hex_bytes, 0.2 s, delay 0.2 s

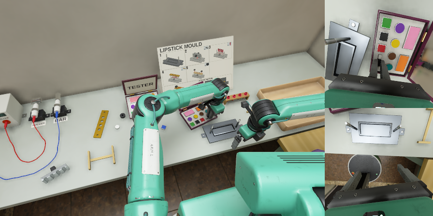R 353 774 413, 0 100 0, 89 0 46, 110. L 246 864 610, -1 100 0, -46 0 89, 8. Base. Camera 886, 0 80 61, 100 0 0

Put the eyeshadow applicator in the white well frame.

80080080080080080000F8018008007FC7EB80DE13800800800
